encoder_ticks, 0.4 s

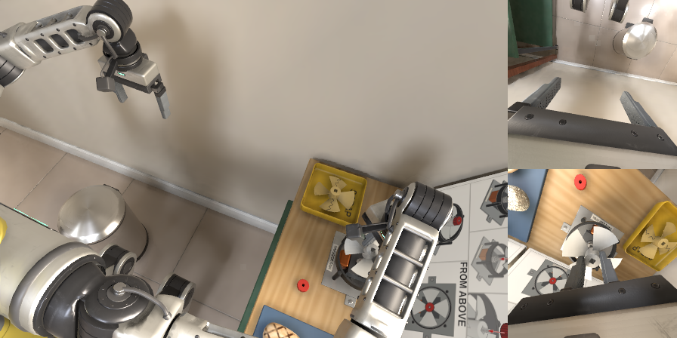R joints 54 85 -39 81 -95 104 -142, 365 -566 130, 0 1 -100, 70 72 1, 27. L joints 100 14 -74 83 -82 110 -108, 439 24 226, 0 0 -100, 0 100 0, 110. Torso joints 234. Base. Camera 73 -409 749, 50 20 -84, 41 -91 2
2667,3018,1600,2971,971,3236,435,27,3188,2208,1211,2997,1117,3295,821,110,234,0,0,2048

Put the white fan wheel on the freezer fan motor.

2660,3015,1595,2958,962,3224,406,0,3188,2208,1211,2996,1117,3296,821,110,234,0,0,2048
